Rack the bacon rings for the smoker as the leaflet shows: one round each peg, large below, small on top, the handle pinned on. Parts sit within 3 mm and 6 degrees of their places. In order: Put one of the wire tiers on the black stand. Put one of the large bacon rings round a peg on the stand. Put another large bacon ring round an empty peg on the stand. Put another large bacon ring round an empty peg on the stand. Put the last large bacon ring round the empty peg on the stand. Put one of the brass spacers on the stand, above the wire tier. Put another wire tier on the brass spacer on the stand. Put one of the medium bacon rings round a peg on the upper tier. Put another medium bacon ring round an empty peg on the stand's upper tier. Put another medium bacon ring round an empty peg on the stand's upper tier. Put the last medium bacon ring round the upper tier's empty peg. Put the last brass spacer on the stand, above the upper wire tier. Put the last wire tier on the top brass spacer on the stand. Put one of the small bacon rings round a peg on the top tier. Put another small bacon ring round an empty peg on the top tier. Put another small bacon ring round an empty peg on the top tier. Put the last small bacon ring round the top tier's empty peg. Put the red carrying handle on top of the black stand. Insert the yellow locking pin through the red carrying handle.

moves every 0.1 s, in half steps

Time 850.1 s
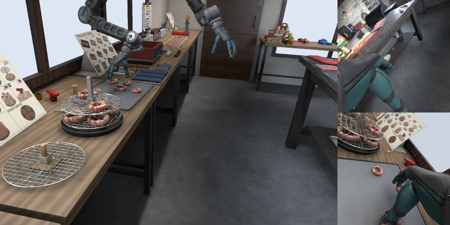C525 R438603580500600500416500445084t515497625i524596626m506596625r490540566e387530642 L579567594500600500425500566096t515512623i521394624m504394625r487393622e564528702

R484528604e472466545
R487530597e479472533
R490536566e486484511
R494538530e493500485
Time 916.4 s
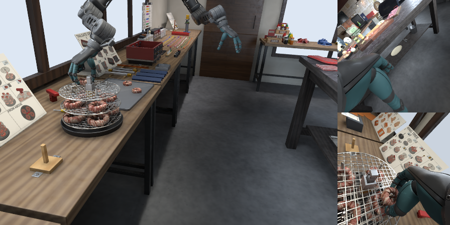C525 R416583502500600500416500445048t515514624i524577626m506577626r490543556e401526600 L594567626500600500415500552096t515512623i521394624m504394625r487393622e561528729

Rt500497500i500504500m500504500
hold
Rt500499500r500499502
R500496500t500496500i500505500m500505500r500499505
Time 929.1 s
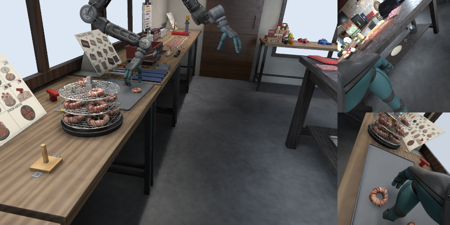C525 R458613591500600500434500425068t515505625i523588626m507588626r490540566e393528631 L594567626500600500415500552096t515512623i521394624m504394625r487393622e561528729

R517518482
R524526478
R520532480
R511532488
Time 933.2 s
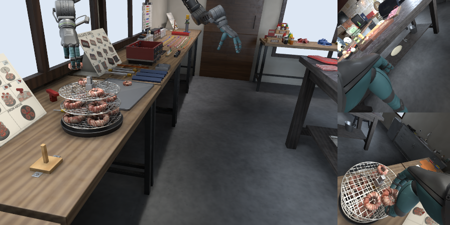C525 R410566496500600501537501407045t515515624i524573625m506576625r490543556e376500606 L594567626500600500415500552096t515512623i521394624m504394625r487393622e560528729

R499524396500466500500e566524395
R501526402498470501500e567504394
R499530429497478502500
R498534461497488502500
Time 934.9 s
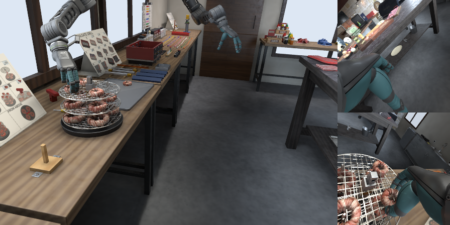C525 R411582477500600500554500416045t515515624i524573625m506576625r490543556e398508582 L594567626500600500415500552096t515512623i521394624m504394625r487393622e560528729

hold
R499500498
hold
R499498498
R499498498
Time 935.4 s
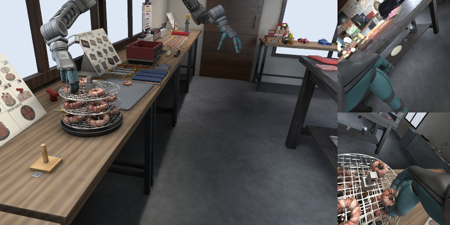C525 R411582477500600500554500416045t515515624i524573625m506576625r490543556e398508582 L594567626500600500415500552096t515512623i521394624m504394625r487393622e560528729

hold
hold
R500502500t501511499i499496500m500493499
Rt500504500i500499500m500498500
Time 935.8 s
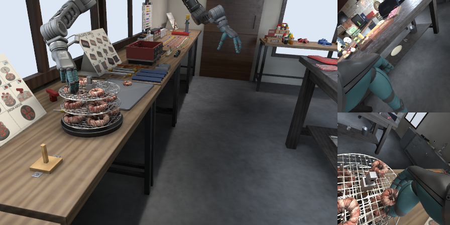C525 R411582477500600500554500416045t515515624i524574625m506576626r490543556e398508581 L594567626500600500415500552096t515512623i521394624m504394625r487393622e560528729

R500502500t500499500i500501500m500501500
Rt500497500i500503500m500503500
Rt500497500i500504500m500503500
hold
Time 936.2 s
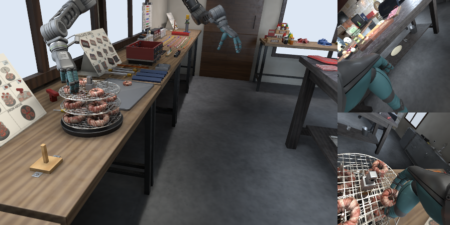C525 R411582477500600500554500416052t515511624i524578625m506580626r490543556e398508581 L594567626500600500415500552096t515512623i521394624m504394625r487393622e560528729

Rt500500499i500503500m500502500r500499502
R500496500t500497500i500507500m500506499r500499505
R500474500t500494500i500510500m500509499r500498507
R499450506500498500500r500498506
R498432530500492500500m500503500r500499505
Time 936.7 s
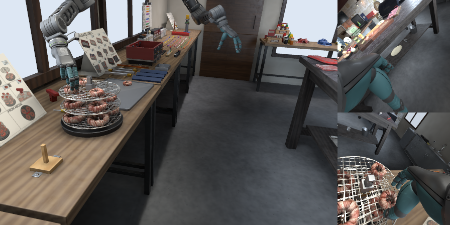C525 R411577477500600500555500416066t515507624i524587625m506588625r490540562e395506583 L594567626500600500415500552096t515512623i521394624m504394625r487393622e560528729

R498432559500484500500
R497448588500476500500r500500502
R498464604502472499500e441494586
R502480613502470499500e457512592
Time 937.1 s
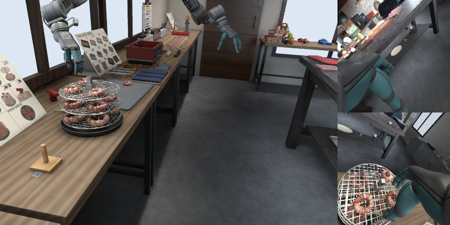C525 R411566493499600499567500425068t515505624i524588625m506588625r490540566e382504597 L594567626500600500415500552096t515512623i521394624m504394625r487393622e560528729

R505490614502468499500e474526593
R514504613502468499500e493540593
R520516611502470499500e502540587
R528530609502470499500e503532582
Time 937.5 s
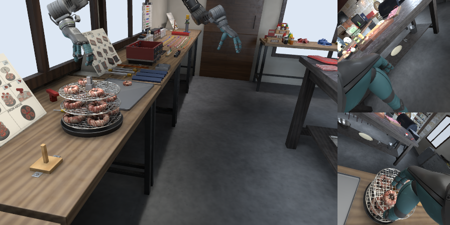C525 R413566516499600499581500441068t515505624i524588625m506588625r490540566e379510616 L594567626500600500415500552096t515512623i521394624m504394625r487393622e561528729

R533538605502470499500e497514573
R535542601502470499500e491496563
R534544600502472499500e493494559
R534544600501472497500e499498560
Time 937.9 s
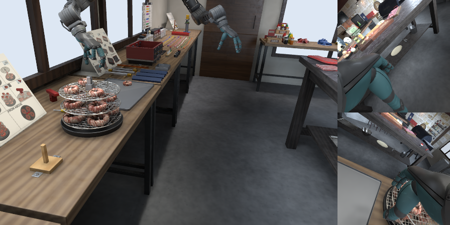C525 R420574537499600499591501460068t515505624i524588625m506588625r490540566e378511630 L594567626500600500415500552096t515512623i521394624m504394625r487393622e561528729

R535544601501472497500
R534544600502472499500
R534544597502472499500
R534544597502472499500
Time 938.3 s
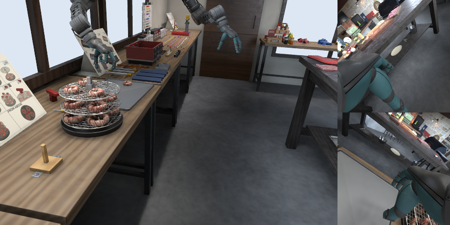C525 R427584558500600500598500479068t515505624i524588625m506588625r490540566e379511643 L594567626500600500415500552096t515512623i521394624m504394625r487393622e560528729

R535544599500472500500
R534542600500472500500
R534542600500472500500
R535542599502472499500
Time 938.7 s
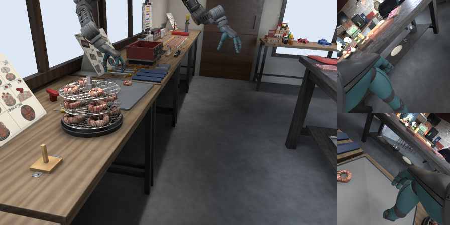C525 R434593578500600499600500499068t515505624i524588625m506588625r490540566e380510652 L594567626500600500415500552096t515512623i521394624m504394625r487393622e560528729

R535544599502472499500
R534544597502472499500
R533544598500472500500
R532544596500472500500
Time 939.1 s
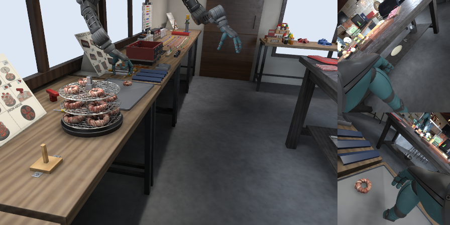C525 R441602599500600500598500519068t515505624i524588625m506588625r490540566e382509659 L594567626500600500415500552096t515512623i521394624m504394625r487393622e560528729

R531546587500474500500
R522546560502484499500
R511542531502492499500
R504526509
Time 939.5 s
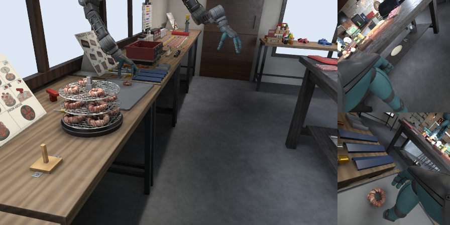C525 R445611612500600500595500531068t515505624i524588625m506588625r490540566e384510661 L594567626500600500415500552096t515512623i521394624m504394625r487393622e560528729

hold
R499502498
hold
R498502501
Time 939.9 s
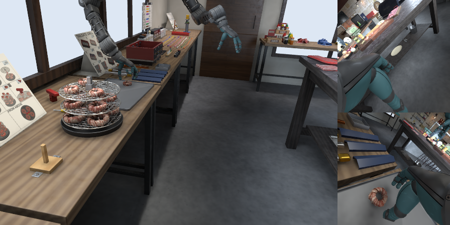C525 R445613612500600500595500532068t515505624i524588625m506588625r490540566e384511660 L594567626500600500415500552096t515512623i521394624m504394625r487393622e560528729

R496508512
R494518523
R492528529
R493532526
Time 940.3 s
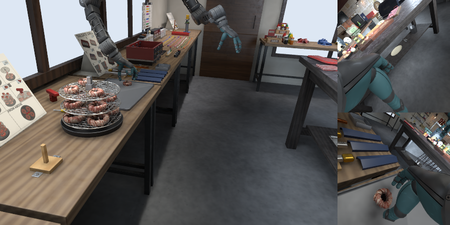C525 R444616616500600500595500532068t515505624i524588625m506588625r490540566e385511662 L594567626500600500415500552096t515512623i521394624m504394625r487393622e560528729

R494532516
R497528507
R500516500
R500506500
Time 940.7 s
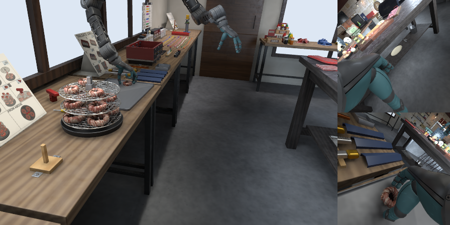C525 R443622618500600500595500532068t515505624i524588625m506588625r490540566e386513662 L594567626500600500415500552096t515512623i521394624m504394625r487393622e560528729

hold
hold
Rt500507500i500493500m500494500
Rt500513500i500487500m500488500
Rt500512500i500488500m500488500
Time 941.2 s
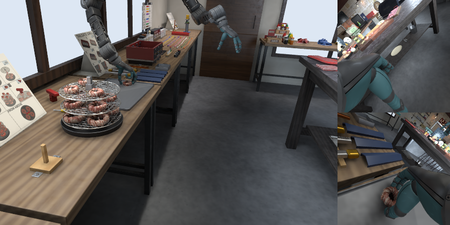C525 R443622618500600500595500532051t515514624i524579625m506580625r490540566e386513662 L594567626500600500415500552096t515512623i521394624m504394625r487393622e560528729

Rt500511500i500488500m500488500
Rt501500500i500499500m500500499
Rt501506499i499499499m500499499r500500499
Rt501513498i499497499m500497498r500500497
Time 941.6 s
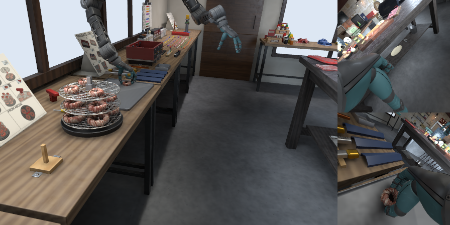C525 R443622618500600500595500532047t515515624i524577625m506578625r490540565e386513662 L594567626500600500415500552096t515512623i521394624m504394625r487393622e560528729

Rt501514498i499494499m500495499
R500496500t500514498i499491499m500492499r500500497
R500474500r500500497e497488514
R500448496500502500500t501514498
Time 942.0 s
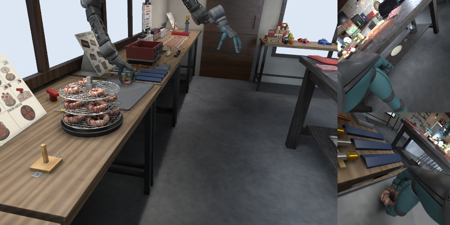C525 R443618618500600500595500532044t515517624i524576625m506576625r490540561e386512663 L594567626500600500415500552096t515512623i521394624m504394625r487393622e560528729

R501426476500508500500r500500497
R500420452500514500500
R502432422500524500500r500501497
R502450403500530500500
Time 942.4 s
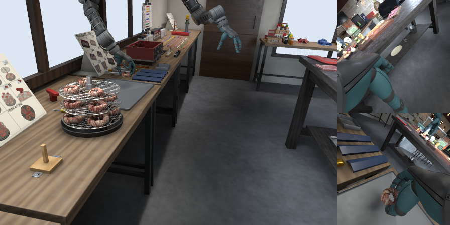C525 R443604606500600500598500519044t515517624i524575625m506576625r490541558e383507664 L594567626500600500415500552096t515512623i521394624m504394625r487393622e560528729

R504460392500534500500e506526472
R501462392500534500500r500501499e506530470
R501462392500534500500e508530464
R501462392500532500500e506530458
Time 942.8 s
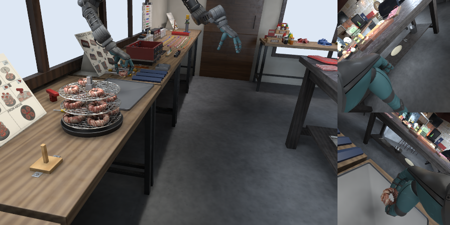C525 R444596584500600501600500495044t515517624i524575625m506576625r490542557e384512657 L594567626500600500415500552096t515512623i521394624m504394625r487393622e560528729

R501460392498532501500r500501499
R501462392498534501500
R501460392498534501500
R503462391500534500500
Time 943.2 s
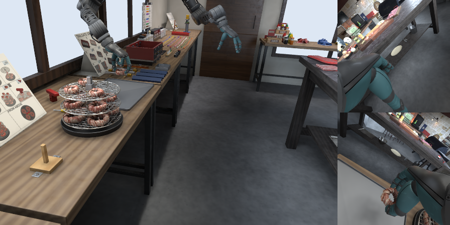C525 R444587562500600500596500472044t515517624i524575625m506576625r490543556e385518647 L594567626500600500415500552096t515512623i521394624m504394625r487393622e560528729

R501462392500534500500
R501462392500534500500
R502460394498534501500
R502460394498532501500
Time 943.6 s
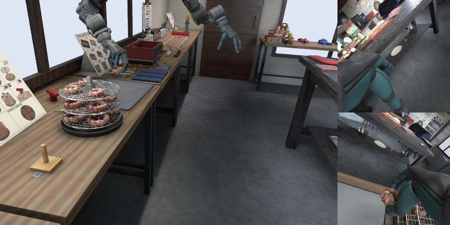C525 R445579539500600500586500449044t515517624i524575625m506576625r490543556e388523633 L594567626500600500415500552096t515512623i521394624m504394625r487393622e560528729

R501462392498532501500
R500464390498534501500e529518427
R496468391500534500500
R491476391500534500500
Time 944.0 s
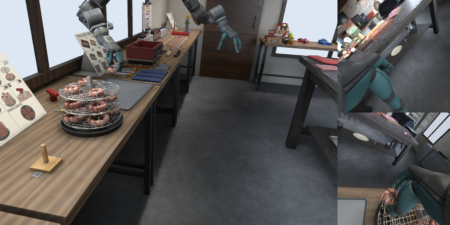C525 R444572517500600501572500430044t515517624i524575625m506576625r490543556e393526618 L594567626500600500415500552096t515512623i521394624m504394625r487393622e560528729

R481486390499536503500
R479496397498534501500
R483514425498524501500
R490528459498514501500
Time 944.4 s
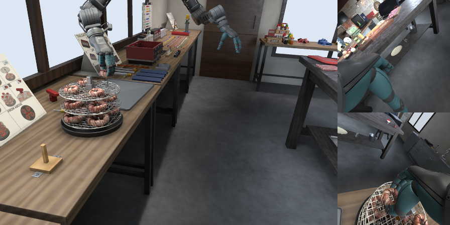C525 R441572498500600501556500417044t515517624i524575625m506576625r490543556e399526604 L594567626500600500415500552096t515512623i521394624m504394625r487393622e560528729

R496524486
R498510497
hold
hold
hold
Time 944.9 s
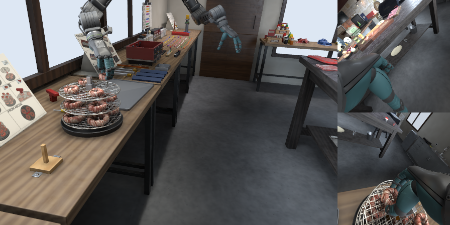C525 R440574497500600500555500416044t515517624i524575625m506576625r490543556e401527603 L594567626500600500415500552096t515512623i521394624m504394625r487393622e561528729

hold
R503518501
R504534500
R506542501
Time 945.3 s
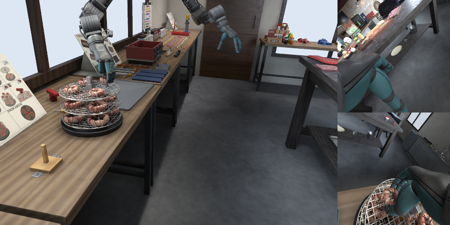C525 R441579497500600500555500416044t515517624i524575625m506576625r490543556e401527603 L594567626500600500415500552096t515512623i521394624m504394625r487393622e561528729

R502534499
R500520500
hold
hold
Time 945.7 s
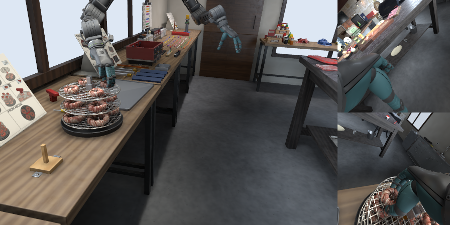C525 R441582497500600500555500416044t515517624i524575625m506576625r490543556e403528603 L594567626500600500415500552096t515512623i521394624m504394625r487393622e561528729

R500500500t501511499i500495500m499495499
R500502500t500504500i500498500m500498500
Rt500499500i500501500m500501500
Rt500497500i500503500m500503500
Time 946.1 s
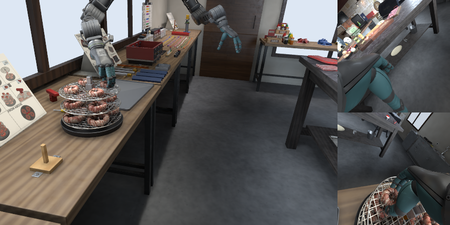C525 R441583497500600500555500416047t515515624i524577625m506577626r490543556e403528603 L594567626500600500415500552096t515512623i521394624m504394625r487393622e561528729

Rt500497500i500504500m500504500
hold
Rr500499502
R500496500r500499505
R497474499r500499505
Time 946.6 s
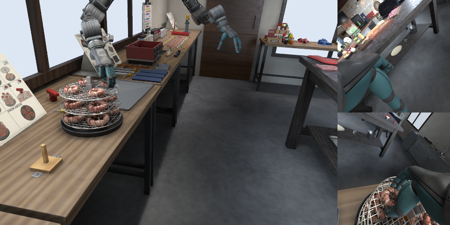C525 R441583497500600500555500416053t514513624i524580625m506581626r490542558e403528603 L594567626500600500415500552096t515512623i521394624m504394625r487393622e561528729

R495452503500502500500r500499506
R480440520500510500500r500499505
R462444544500522500500r500499504
R443466563500530500500
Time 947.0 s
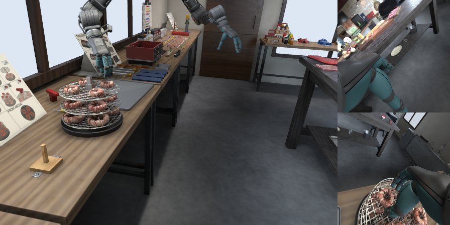C525 R437572501500600500548500412053t514512624i524580625m506581626r490541565e398527608 L594567626500600500415500552096t515512623i521394624m504394625r487393622e561528729

R434488571500536500500r500500501
R430504572503538501500r500500501
R428508568503538501500
R424514563500536500500
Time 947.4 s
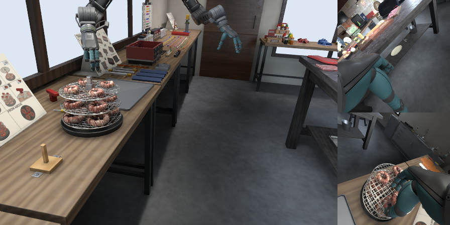C525 R423571516500600500524500403053t514512624i524580625m506581626r490540566e396530627 L594567626500600500415500552096t515512623i521394624m504394625r487393622e561528729

R421520558500536500500
R418528553500536500500
R413532547501536502500
R410538544501538502500
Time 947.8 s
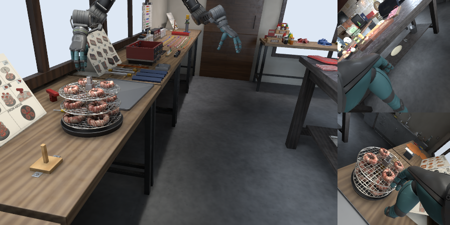C525 R406576527500600500498500400053t514512624i524580625m506581626r490540566e398531642 L594567626500600500415500552096t515512623i521394624m504394625r487393622e561528729

R407542541500538500500
R409542540500538500500
R407542541501536502500
R409542540501536502500
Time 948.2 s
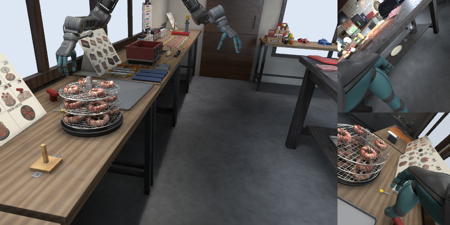C525 R387585535500600500472500404053t514512624i524580625m506581626r490540566e402532649 L594567626500600500415500552096t515512623i521394624m504394625r487393622e561528729

R407542541500538500500e500494519
R407542541500538500500e495492515
R406540539499536503500e488488510
R414546537499534503500e488492503
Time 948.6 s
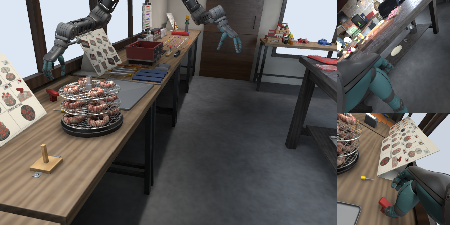C525 R368593544500600500447500415053t514512624i524580625m506581626r490540566e402531652 L594567626500600500415500552096t515512623i521394624m504394625r487393622e560528729

R422550534501532502500e495498496
R449550524500522500500
R478544510
R494528502
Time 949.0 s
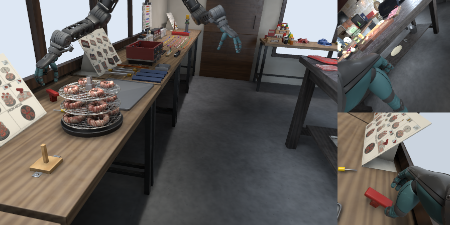C525 R356603549501600500435500424053t514512624i524580625m506581626r490540566e402531651 L594567626500600500415500552096t515512623i521394624m504394625r487393622e560528729

R498512501
hold
R501500502500502500500
hold
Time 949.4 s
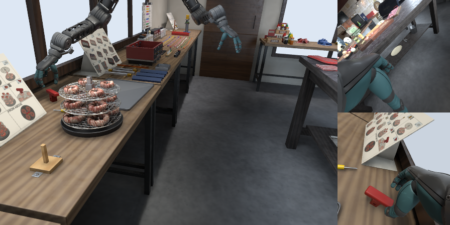C525 R356605549500600500434500424053t514512624i524580625m506581626r490540566e402532650 L594567626500600500415500552096t515512623i521394624m504394625r487393622e560528729

hold
R507512493t501501500i500499500m500499500
R515524486t501506500i500497500m500497500r500500499
R520534482t500501500i500499500m500499500r500499500
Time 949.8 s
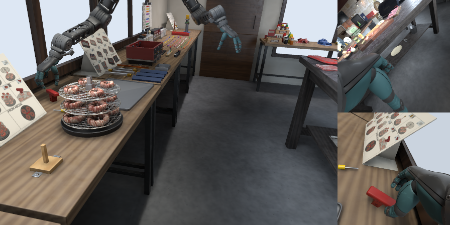C525 R357607547500600500434500425050t515514624i524579625m506580626r490540566e403533648 L594567626500600500415500552096t515512623i521394624m504394625r487393622e560528729

R516536485t500501500r500500501
R511534491t500499500r500500501
R508526495
R503514498
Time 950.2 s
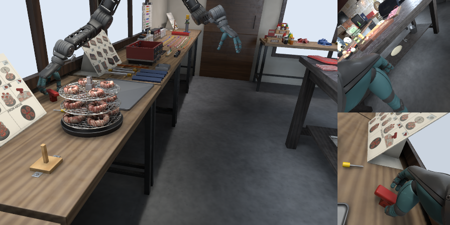C525 R360614545500600500434500425049t515515624i524579625m506579626r490540567e406535645 L594567626500600500415500552096t515512623i521394624m504394625r487393622e560528729

hold
hold
hold
Rt500506500i500494500m500494500
Rt500512500i500488500m500488500
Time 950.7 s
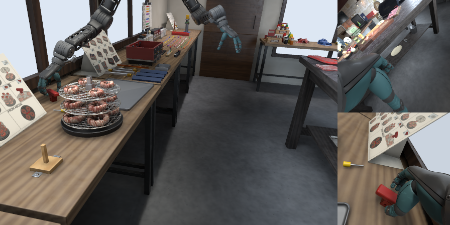C525 R360614545500600500434500425047t515516625i524578625m506578626r490540567e406535644 L594567626500600500415500552096t515512623i521394624m504394625r487393622e560528729

Rt500512500i500488500m500488500
Rt500511500i500487500m500487500
Rt500509500i500494500m500494500
Rt500499500i500499500
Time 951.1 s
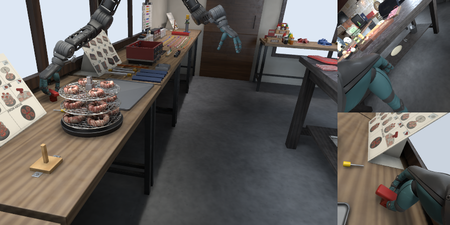C525 R360614545500600500434500425023t515527625i524564626m506565626r490540567e406535644 L594567626500600500415500552096t515512623i521394624m504394625r487393622e560528729

Rt501507498i499497499m500497498r500500499
Rt501513496i499493498m500494497r500500497
R500498500t502519494i498491497m500492496
R500474500r500500497
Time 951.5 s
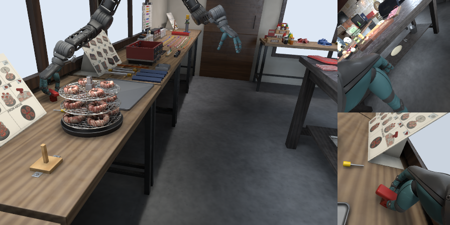C525 R360614545500600500434500425021t515528624i524564626m507564625r490540564e406535645 L594567626500600500415500552096t515512623i521394624m504394625r487393622e560528729

R501446497500498500500t501518495i498490497m499491497r500500497
R510424486500490500500i499490497r500500497
R522420476500478500500r500500497
R534430464500468500500
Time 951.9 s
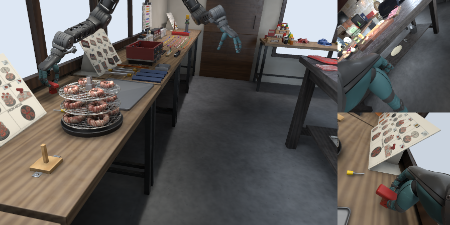C525 R362601543500600500440500420021t515528624i524564625m506564626r490540561e402532648 L594567626500600500415500552096t515512623i521394624m504394625r487393622e560528729

R540444459500464500500r500501497
R541452457500462500500
R544454457500460500500
R539454458499462498500r500501498
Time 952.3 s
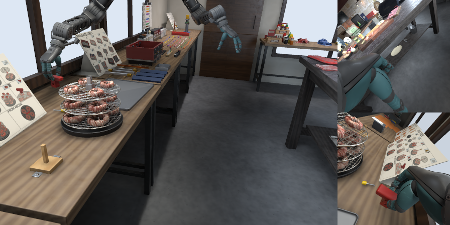C525 R371590534499600500463500407021t515528624i524564625m506564626r490541558e393526646 L594567626500600500415500552096t515512623i521394624m504394625r487393622e560528729

R541454457501462497500
R541454457502462499500
R541454457500460500500r500501499
R542454458499460498500
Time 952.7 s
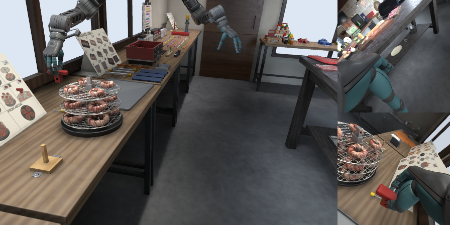C525 R380581526499600500490500400021t515528624i524564625m506564626r490542556e385520639 L594567626500600500415500552096t515512623i521394624m504394625r487393622e560528729

R542454458499462498500
R541454457500462500500e488488455
R541454457500462500500e497496452
R542454458501462497500e495490448
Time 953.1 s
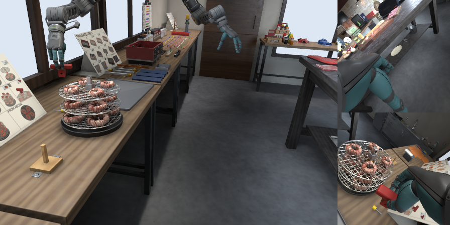C525 R388572517499600500518500402021t515528624i524564625m506564626r490543555e382516630 L594567626500600500415500552096t515512623i521394624m504394625r487393622e560528729

R541454457501462497500
R539454458500462500500
R541454457500462500500
R542460458500462500500
